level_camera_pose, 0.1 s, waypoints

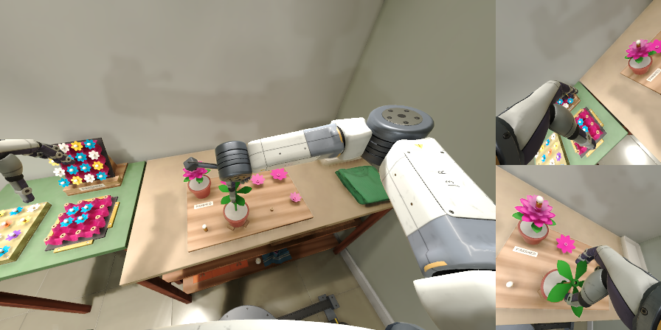R -43 445 331, -2 99 -11, 5 11 99, 66, tips 15 6 124, 24 87 125, 6 87 125, -10 41 65, -22 40 59. L -483 306 264, 0 100 0, 2 0 -100, 96, tips 15 12 123, 21 -106 124, 4 -106 125, -13 -107 122, -28 -104 102. Base. Head -1 45. Camera 641, 0 71 71, 100 0 0
R489611333498599489505511599066t500500500i500500500m500500500r500500500l500500500 L379577316500600500502500400096t500500500i500500500m500500500r500500500l500500500 B500500500 E500500

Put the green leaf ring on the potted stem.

R489612333498599489505511599064r500500499l501500499 B500500501 E501500
